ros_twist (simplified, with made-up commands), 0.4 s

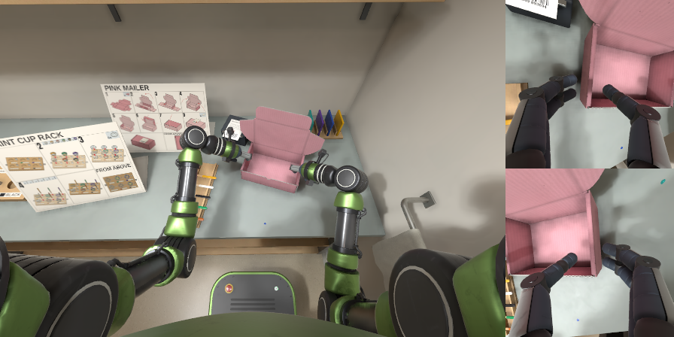R 509 -189 108, 47 9 -88, -29 -92 -25, 36, tips 0 -27 146, 12 27 147, -12 26 147. L 584 46 109, 33 -34 -88, -29 -92 25, 38, tips 0 28 145, 12 -27 147, -12 -27 147. Base. Head 0 58. Camera 102 0 800, 53 0 -85, 0 -100 0

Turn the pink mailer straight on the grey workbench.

right_twist: {linear: {x: 0.025, y: 0.010, z: -0.074}, angular: {x: 0.00, y: 0.00, z: 0.00}}
right_gripper: {position: 0.036}
right_thumb: {thumb_x: 0.000, thumb_y: 0.000, thumb_z: 0.000}
right_index: {index_x: 0.000, index_y: 0.000, index_z: 0.000}
right_middle: {middle_x: 0.000, middle_y: 0.000, middle_z: 0.000}
left_twist: {linear: {x: 0.015, y: -0.024, z: -0.075}, angular: {x: 0.00, y: 0.00, z: 0.00}}
left_gripper: {position: 0.037}
left_thumb: {thumb_x: 0.000, thumb_y: 0.000, thumb_z: 0.000}
left_index: {index_x: 0.000, index_y: 0.000, index_z: 0.000}
left_middle: {middle_x: 0.000, middle_y: 0.000, middle_z: 0.000}
cmd_vel: {linear: {x: 0.000, y: 0.000}, angular: {z: 0.000}}
head: {pan: 0.00, tilt: 0.00}
